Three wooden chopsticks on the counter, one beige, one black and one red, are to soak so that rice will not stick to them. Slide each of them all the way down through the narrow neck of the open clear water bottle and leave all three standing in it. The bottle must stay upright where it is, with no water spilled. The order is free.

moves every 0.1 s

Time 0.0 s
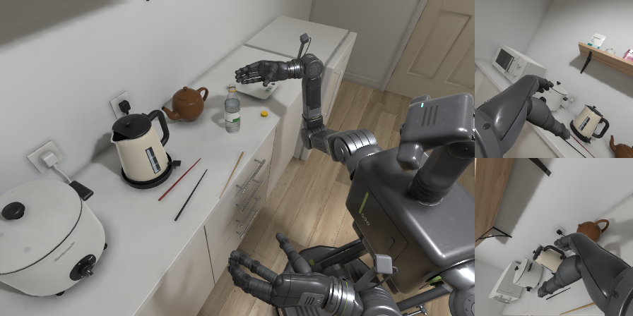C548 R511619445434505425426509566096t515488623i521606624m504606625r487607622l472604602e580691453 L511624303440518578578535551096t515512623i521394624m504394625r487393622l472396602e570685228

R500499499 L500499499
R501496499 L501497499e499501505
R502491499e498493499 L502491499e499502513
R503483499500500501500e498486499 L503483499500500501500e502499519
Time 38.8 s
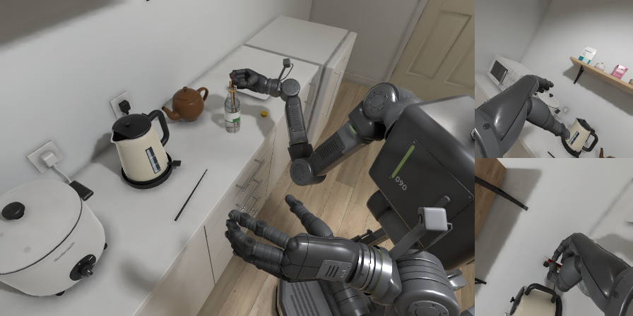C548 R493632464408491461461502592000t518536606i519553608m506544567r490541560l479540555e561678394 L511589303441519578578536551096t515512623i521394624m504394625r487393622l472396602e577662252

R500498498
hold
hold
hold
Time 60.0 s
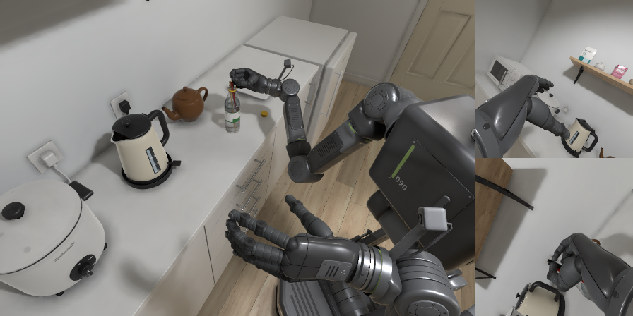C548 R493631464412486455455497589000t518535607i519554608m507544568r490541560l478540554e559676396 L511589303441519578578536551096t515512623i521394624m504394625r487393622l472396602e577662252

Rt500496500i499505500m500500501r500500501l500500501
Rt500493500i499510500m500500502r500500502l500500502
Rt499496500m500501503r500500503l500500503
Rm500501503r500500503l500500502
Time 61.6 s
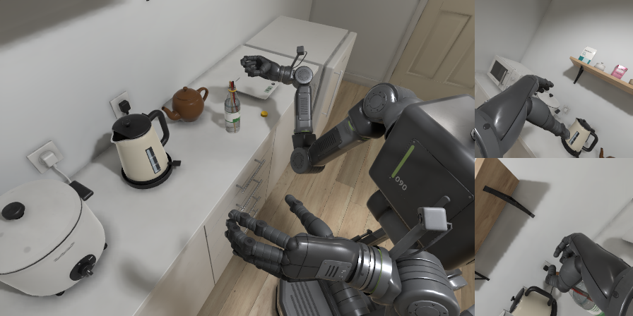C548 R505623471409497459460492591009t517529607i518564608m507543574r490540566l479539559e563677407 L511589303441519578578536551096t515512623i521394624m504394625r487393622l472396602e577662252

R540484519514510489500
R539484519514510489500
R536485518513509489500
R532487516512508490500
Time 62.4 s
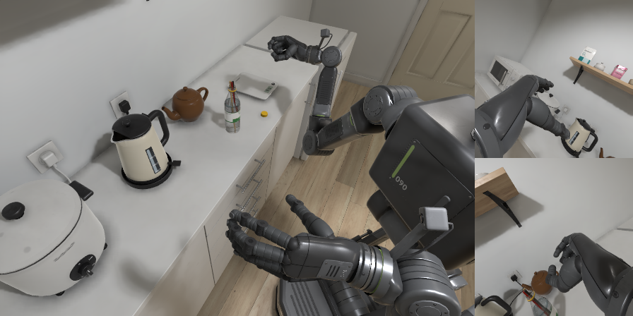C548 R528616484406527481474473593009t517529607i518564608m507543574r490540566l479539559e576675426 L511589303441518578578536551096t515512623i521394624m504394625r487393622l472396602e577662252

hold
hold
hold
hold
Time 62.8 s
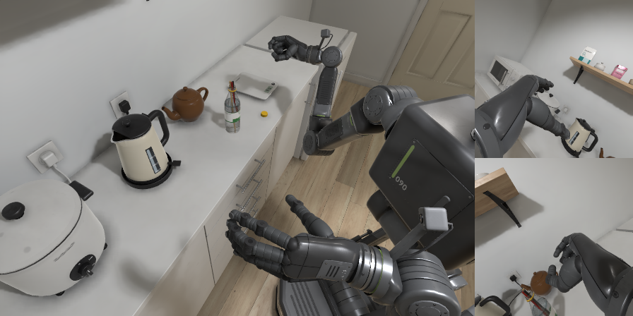C548 R528616484406527481474473593009t517529607i518564608m507543574r490540566l479539559e576675426 L511589303440519578578536551096t515512623i521394624m504394625r487393622l472396602e577662252

hold
hold
hold
R498499498
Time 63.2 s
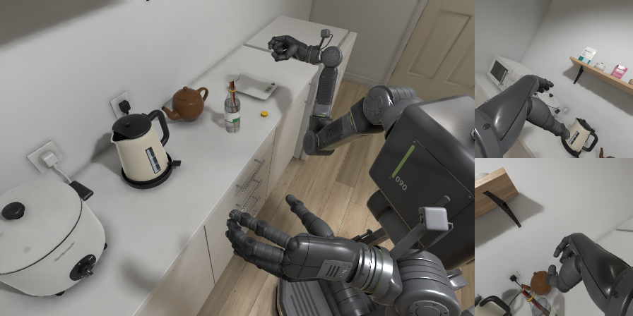C548 R528616484406527481474473593009t517529607i518564608m507543574r490540566l479539559e576675426 L511589303440519578578536551096t515512623i521394624m504394625r487393622l472396602e577662252

hold
hold
hold
hold
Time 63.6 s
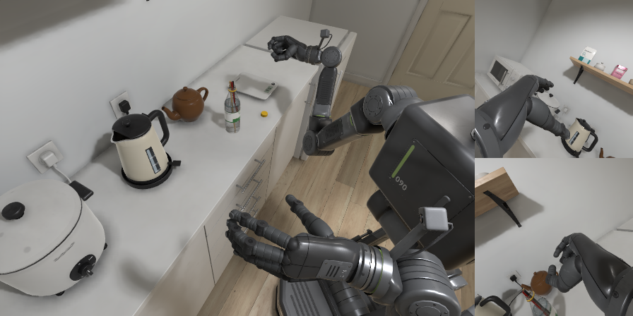C548 R527616483406527481474473593009t517529607i518564608m507543574r490540566l479539559e576675426 L511589303440519578578536551096t515512623i521394624m504394625r487393622l472396602e577662252

hold
hold
hold
hold
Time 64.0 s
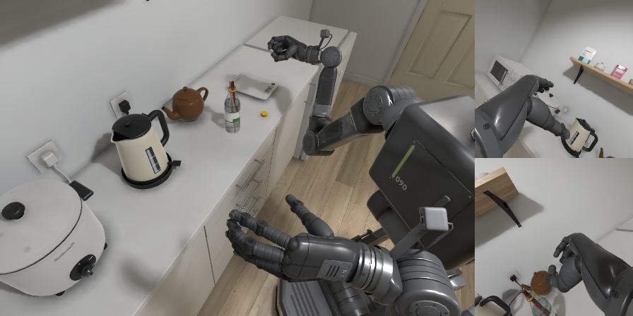C548 R527616483406527481474473593009t517529607i518564608m507543574r490540566l479539559e576675426 L511589303440519578578536551096t515512623i521394624m504394625r487393622l472396602e577662252

hold
hold
hold
hold
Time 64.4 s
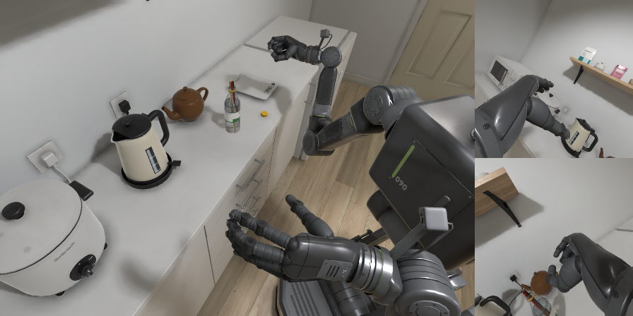C548 R527616483406527481474473593009t517529607i518564608m507543574r490540566l479539559e576675426 L511589303440519578578536551096t515512623i521394624m504394625r487393622l472396602e577662252

hold
hold
hold
hold
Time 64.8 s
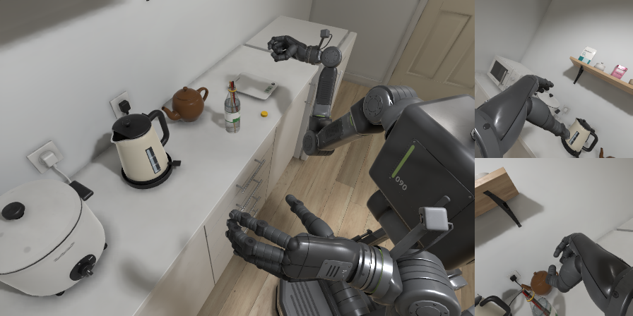C548 R527616483406527481474473593009t517529607i518564608m507543574r490540566l479539559e576675426 L511589303440519578578536551096t515512623i521394624m504394625r487393622l472396602e577662252

done
